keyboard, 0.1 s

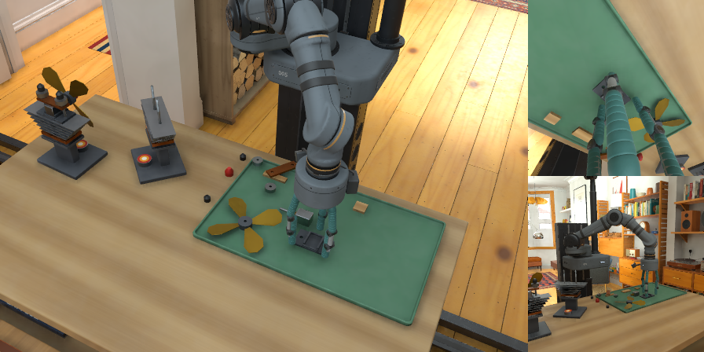R 128 866 764, 0 100 1, -44 1 -90, 71. Base. Camera 899, 2 67 74, 100 -3 0

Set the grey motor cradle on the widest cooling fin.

> f2
